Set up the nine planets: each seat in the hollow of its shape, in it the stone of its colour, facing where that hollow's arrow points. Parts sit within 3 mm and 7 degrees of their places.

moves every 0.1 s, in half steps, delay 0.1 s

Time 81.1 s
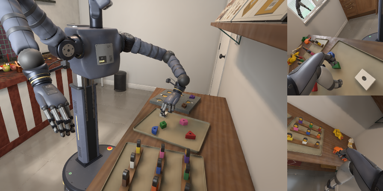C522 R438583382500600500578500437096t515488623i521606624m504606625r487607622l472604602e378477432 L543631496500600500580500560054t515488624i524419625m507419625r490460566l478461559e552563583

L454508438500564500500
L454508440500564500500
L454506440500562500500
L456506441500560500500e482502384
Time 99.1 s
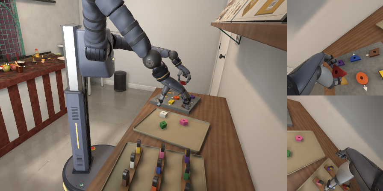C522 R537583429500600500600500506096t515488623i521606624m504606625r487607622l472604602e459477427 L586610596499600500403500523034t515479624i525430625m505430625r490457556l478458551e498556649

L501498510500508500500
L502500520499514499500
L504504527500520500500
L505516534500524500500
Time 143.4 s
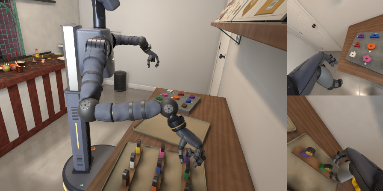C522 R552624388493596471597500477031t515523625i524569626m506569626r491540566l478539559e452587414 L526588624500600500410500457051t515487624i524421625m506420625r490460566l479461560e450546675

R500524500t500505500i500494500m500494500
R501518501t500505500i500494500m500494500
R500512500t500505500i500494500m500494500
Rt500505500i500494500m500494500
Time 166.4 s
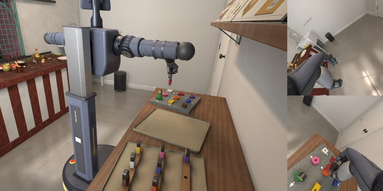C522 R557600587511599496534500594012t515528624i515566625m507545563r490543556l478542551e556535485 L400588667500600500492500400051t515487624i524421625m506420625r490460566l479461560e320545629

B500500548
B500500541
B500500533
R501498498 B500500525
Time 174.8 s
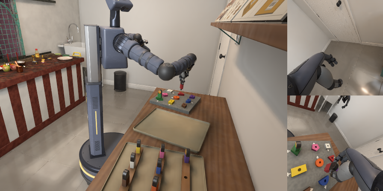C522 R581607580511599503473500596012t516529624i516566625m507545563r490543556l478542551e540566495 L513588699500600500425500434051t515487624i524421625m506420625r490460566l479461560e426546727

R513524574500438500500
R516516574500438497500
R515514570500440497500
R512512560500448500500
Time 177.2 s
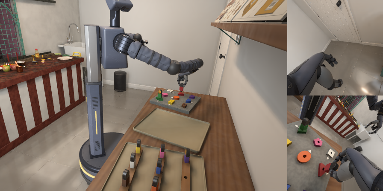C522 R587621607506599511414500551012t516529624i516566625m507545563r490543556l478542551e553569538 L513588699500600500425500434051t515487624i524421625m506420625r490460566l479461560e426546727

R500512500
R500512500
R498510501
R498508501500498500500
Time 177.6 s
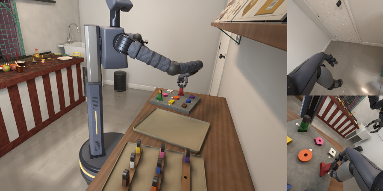C522 R587624607506599511414500551012t516529624i516566625m507545563r490543556l478542551e552570538 L513588699500600500425500434051t515487624i524421625m506420625r490460566l479461560e426546727

R500508500
R500508500
R500506500
hold
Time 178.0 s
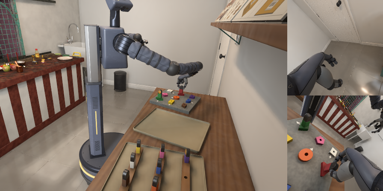C522 R587626607506599511414500551012t516529624i516566625m507545563r490543556l478542551e552571539 L513588699500600500425500434051t515487624i524421625m506420625r490460566l479461560e426546727

hold
hold
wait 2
Re506488498
Re511476494
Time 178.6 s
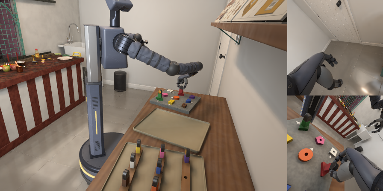C522 R587626607506599511414500551012t516529624i516566625m507545563r490543556l478542551e552571539 L513588699500600500425500434051t515487624i524421625m506420625r490460566l479461560e426546727

Re513470494
Re512468496
Re512468498
Re510470500
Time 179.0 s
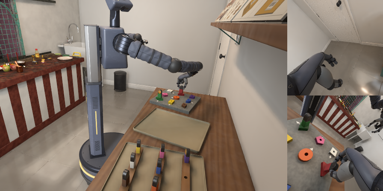C522 R587626607506599511414500551012t516529624i516566625m507545563r490543556l478542551e554565538 L513588699500600500425500434051t515487624i524421625m506420625r490460566l479461560e426546727

Re511466501
Rt501515496i501484495e511466504
Re508474507
hold
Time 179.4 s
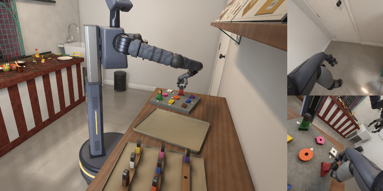C522 R587626607506599511414500551012t516529624i516566625m507545563r490543556l478542551e556557538 L513588699500600500425500434051t515487624i524421625m506420625r490460566l479461560e426546727

R500502500
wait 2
Rt501515496i502485496
Rt500507498i501493498
R500500500t500499500i500501500
Rt500498500i500502500
R501496502t500497500i500503500
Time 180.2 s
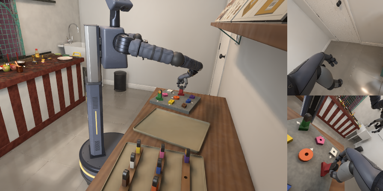C522 R587626607506599511414500551015t516526624i515567625m507545563r490543556l478542551e557555538 L513588699500600500425500434051t515487624i524421625m506420625r490460566l479461560e426545727

R500490500t500497500i500503500
R500480500t500492500i500508500m500499503r500498502l500499502
R499462498m500499507r500499504l500499503
R500446497m500498507r500497505l501498506e505466483
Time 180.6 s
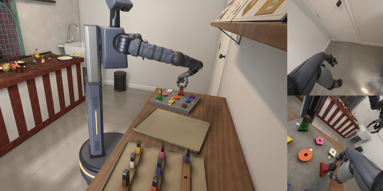C522 R587621607506599511414500551024t516520624i515575625m507544566r490541558l478541552e557553537 L513588699500600500425500434051t515487624i524421625m506420625r490460566l479461560e426545727

R498434488t499498500m500500506r500499506l500499504e506458475
R495430478m499500505r500500504l500500502e503462465
R490430459r500500504l500500502e499462450
R487434442m500500502r500500502
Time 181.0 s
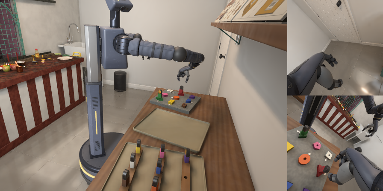C522 R586606602507599511414500551027t515518624i515576625m506543573r490540564l478540556e558544528 L513588699500600500425500434051t515487624i524421625m506420625r490460566l479461560e426545727

R484450426r500500502
R482468420l501500502
R484484426r500500501
R487494442
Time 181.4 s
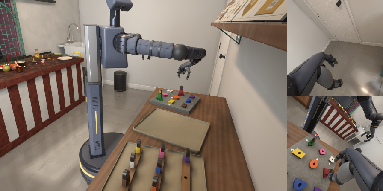C522 R583598587507599511414500551027t515518624i515576625m506543574r490540565l478540559e555541515 L513588699500600500425500434051t515487624i524421625m506420625r490460566l479461560e426545727

R492500461l500499501e488492469 Le501500502
R495500478498500501500
R498500491
hold
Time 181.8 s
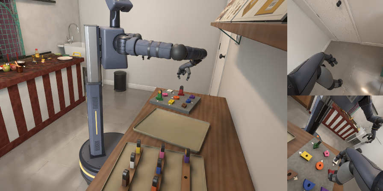C522 R581598579506599511414500551027t515518624i515576625m506543574r490540566l478539560e552539506 L513588699500600500425500434051t515487624i524421625m506420625r490460566l479461560e426545727

R499500498
R499500498
hold
hold
R497502502500502500500
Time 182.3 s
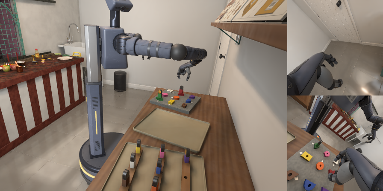C522 R581598579506599510414500551027t515518624i515576625m506543574r490540566l478539560e552540506 L513588699500600500425500434051t515487624i524421625m506420625r490460566l479461560e426545727

R492504506500502503500e499512498 Le502500499
R488506507500504503500e498522497
R486508511501506504500e499522498 Le502504499
R483510511499506506500e498528501
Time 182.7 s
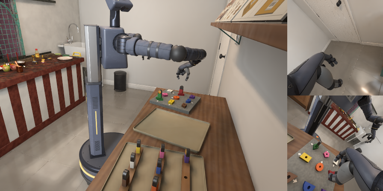C522 R579599581505599510415499553027t515518624i515576625m506543574r490540566l478539560e551543506 L513588699500600500425500434051t515487624i524421625m506420625r490460566l479461560e426545727

R480510513499506506500e496532498 Le500504500
R477510513499510506500e495536497
R476510512499512506500e491540492
R475510510501514507500e489544493
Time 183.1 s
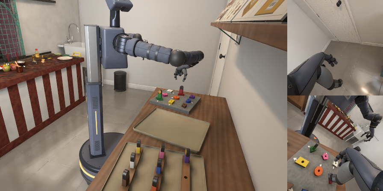C522 R575601583501600509418496557027t515518624i515576625m506543574r490540566l478539560e551549505 L513588699500600500425500434051t515487624i524421625m506420625r490460566l479461560e426545727

R476510509499518508500e484550490
R478506505499520508500e482546487
R478506502499524508500e478550485
R480506498498526507500e472556484
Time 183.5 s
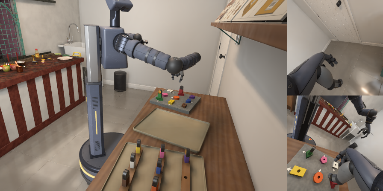C522 R569603585496600509428491569027t515518624i515576625m506543574r490540566l478539560e546562502 L513588699500600500425500434051t515487624i524421625m506420625r490460566l479461560e426545727

R484506492498530507500e468554482
R489504486499534508500e464550477
R492502481499536508500e461548477
R496502473496540508500e456548477
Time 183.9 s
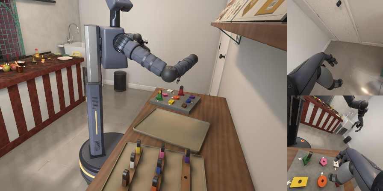C522 R566604583492599509448488585027t515518624i515576625m506543574r490540566l478539560e538573498 L513588699500600500425500434051t515487624i524421625m506420625r490460566l479461560e426545727

R500502464493544508500e452544475
R502502458493546508500e449540471
R503502452495548507500e446536471
R506500447495550507500e444532471
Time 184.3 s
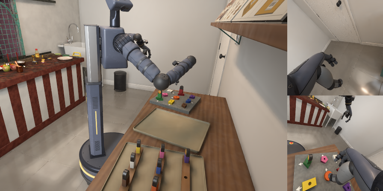C522 R566605574489599508480490597027t515518624i515576625m506543574r490540566l478539560e527582491 L513588699500600500425500434051t515487624i524421625m506420625r490460566l479461560e426545727

R508500440493552508500e444526471
R507500435492552506500e444522471
R506496431491552505500e444516471
R505494427491552505500e444510471
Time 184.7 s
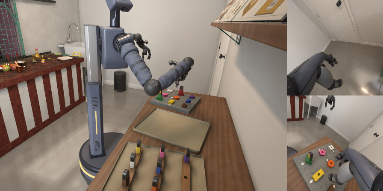C522 R567605563487599509516493599027t515518624i515576625m506543574r490540566l478539560e517587486 L513588699500600500425500434051t515487624i524421625m506420625r490460566l479461560e426545727

R506492424491552502500e445506472
R503490423491550502500e446502474
R501488425490548500500e450496473
R501486428492546499500e453492473
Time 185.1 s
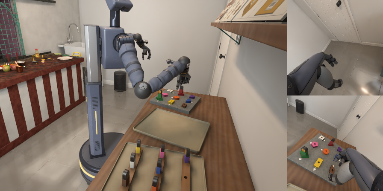C522 R569603544489599507557500582027t515518624i515576625m506543574r490540566l478539560e501588479 L513588699500600500425500434051t515487624i524421625m506420625r490460566l479461560e426545727

R499484432492542496500e456490477
R497482436492540496500e460488478
R497482441492536496500e465486482
R497482448492532496500e471486482
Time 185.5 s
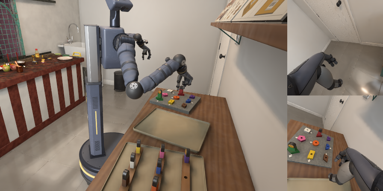C522 R568599528493600505581502559027t515518624i515576625m506543574r490540566l478539560e492586474 L513588699500600500425500434051t515487624i524421625m506420625r490460566l479461560e426545727

R497482454493528495500e472486484
R496482460495524497500e476486486
R495482465495520497500e480486488
R497486474496516495500e484490490
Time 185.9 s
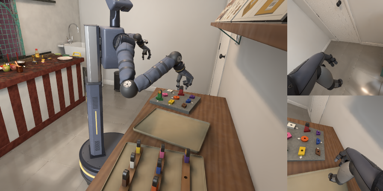C522 R568595519497600502590502543027t515518624i515576625m506543574r490540566l478539560e487584472 L513588699500600500425500434051t515487624i524421625m506420625r490460566l479461560e426545727

R498490481498512497500e488494492
R500494487499508498500e493494495
R499496493499504498500
hold
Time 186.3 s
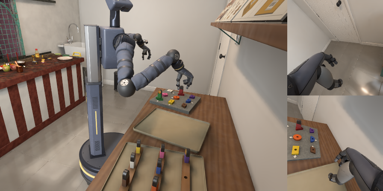C522 R568593515500600501594500533027t515518624i515576625m506543574r490540566l478539560e484582470 L513588699500600500425500434051t515487624i524421625m506420625r490460566l479461560e426545727

hold
hold
R498500488498506501500t500496500i500503500
R498500476497514500500
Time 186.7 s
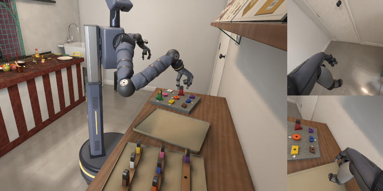C522 R567593514500600500595500533027t515518624i515576625m506543574r490540566l478539560e484582470 L513588699500600500425500434051t515487624i524421625m506420625r490460566l479461560e426545727

R495500453493528498500t500497500
R491500428490542497500
R489500409487552500500
R490500398486556501500
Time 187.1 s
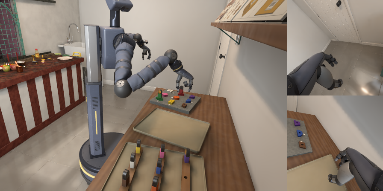C522 R566593498500600493600500502032t515514624i515579625m506543574r490540566l478539560e479584471 L513588699500600500425500434051t515487624i524421625m506420625r490460566l479461560e426545727

R489500393487560503500
R491500392485562504500
R491502392484560505500
R491504392485560507500e507480487
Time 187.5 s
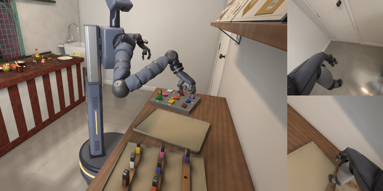C522 R563593474492599485591501458032t515514624i515579625m506543574r490540566l478539560e477583470 L513588699500600500425500434051t515487624i524421625m506420625r490460566l479461560e426545727

R492516394488560507500e510478487
R493530395488558507500
R493546401489554509500
R494558405490552510500
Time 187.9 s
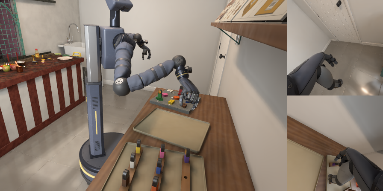C522 R561599452479596484564501423032t515514624i515579625m506543574r490540566l478539560e480580468 L513588699500600500425500434051t515487624i524421625m506420625r490460566l479461560e426545727

R493560408490550510500
R496560408493550511500e536484494
R495554404495552509500e551476493
R494546400494554512500
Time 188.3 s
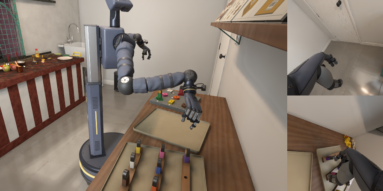C522 R559611434467594489535501406032t515514624i515579625m506543574r490540566l478539560e485578468 L513588699500600500425500434051t515487624i524421625m506420625r490460566l479461560e426545727

R492536404496552511500
R493526411497546510500
R495518433498534507500
R496512457497522505500 L500500500
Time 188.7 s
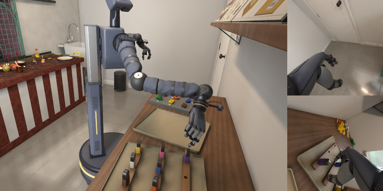C522 R557619413457590503496501400032t515514624i515579625m506543574r490540566l478539560e504570469 L513588699500600500425500434051t515487624i524421625m506420625r490460566l479461560e426545727

R497510480497512502500
R499506493
hold
R501502502 L498500501
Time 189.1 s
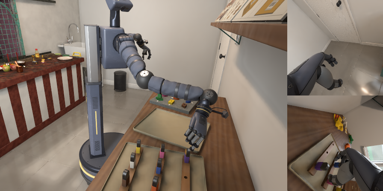C522 R557620411456590504491500400032t515514624i515579625m506543574r490540566l478539560e508570470 L513588699500600500425500434051t515487624i524421625m506420625r490460566l479461560e426545727

hold
hold
hold
R504508502500498500500t500506500i500495500
R507516502
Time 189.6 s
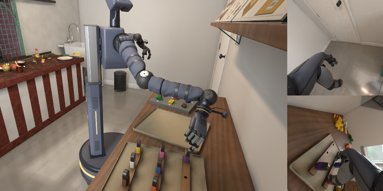C522 R557621411456590504491500400032t515514624i515579625m506543574r490540566l478539560e508570470 L513588699500600500425500434051t515487624i524421625m506420625r490460566l479461560e426545727

R507526502502498499500i500495500
R506532501t500504500i500495500
R502530503500498500500t500504500i500495500
R501524502i500495500
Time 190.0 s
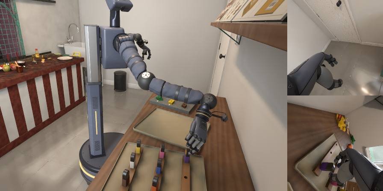C522 R558627411457590504492500400022t515521624i515572625m507543574r490540566l478539560e510572472 L513588699500600500425500434051t515487624i524421625m506420625r490460566l479461560e426545727

R499518498t500504500i500495500 L500500500
R499512498t500504500i500495500
Rt500504500i500495500
R501502502t500504500i500495500
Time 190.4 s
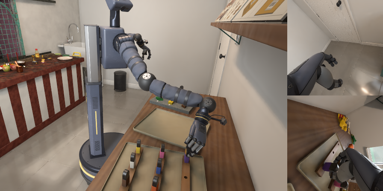C522 R558630411456590503493500400015t515525624i515567626m507543574r490540566l478539560e511574473 L513588699500600500425500434051t515487624i524421625m506420625r490460566l479461560e426545727

Rt501500500i500499500
Rt501505499i501493498l501500499
Rt501511497i502487496m500500497r500500497l501500497
Rt501516496i502484495
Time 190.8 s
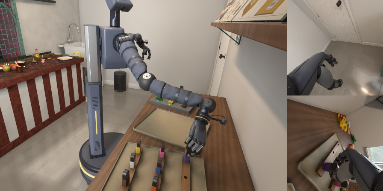C522 R558630411457590503493500400013t515526624i515565625m507543573r490540565l479539559e511574474 L513588699500600500425500434051t515487624i524421625m506420625r490460566l479461560e426545727

R500498500m500500497r500500497
R498490501t501516496i502484496m500500497r500500497l501501497
R498480501m500500497
R500466503i503484495m500500497r500500497
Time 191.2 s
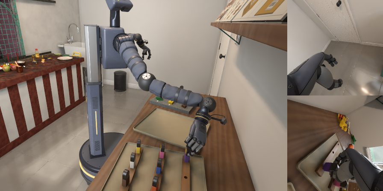C522 R558628412456590503493500400012t515527624i515565626m507544569r490540561l479540555e510573473 L513588699500600500425500434051t515487624i524421625m506420625r490460566l479461560e426545727

R503460508500496500500m500500497r500501497l500500498
R510468525500484500500
R516482546500470500500i502485495m500500497r500501497l500500498
R530488566500452500500
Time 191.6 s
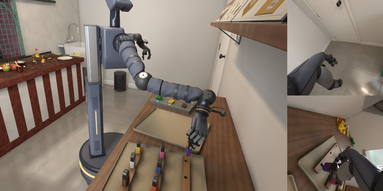C522 R561622417457590497506500400012t515527624i516565625m507544566r490541558l479540553e503573470 L513588699500600500425500434051t515487624i524421625m506420625r490460566l479461560e426545727

R548488579500438500500e456502486
R571488579502430499500m500501498r500501499l500501499e483494491 L500500500
R590488571503428500500e506490498
R599490567500428500500e521490501
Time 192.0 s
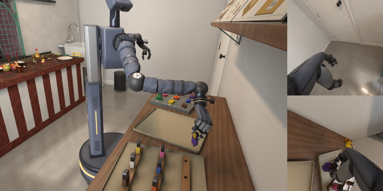C522 R575619433463590477554500416013t515527624i515565625m507544563r490542557l478541552e499572468 L513588699500600500425500434051t515487624i524421625m506420625r490460566l479461560e426545727

R602492567500430500500r499501499l500501499e524490504
R597494571502430499500
R593494574502430499500
R588496581502428499500
